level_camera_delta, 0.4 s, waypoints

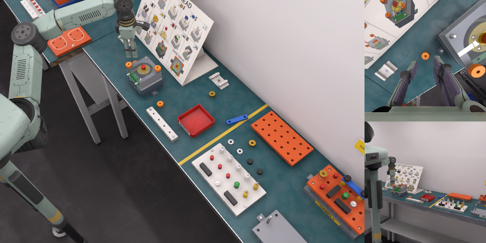R -234 1052 1066, 0 100 0, -7 0 -100, 38. Base. Camera 1144, -2 83 56, 100 3 0

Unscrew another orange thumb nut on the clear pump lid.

R500452493500591500500
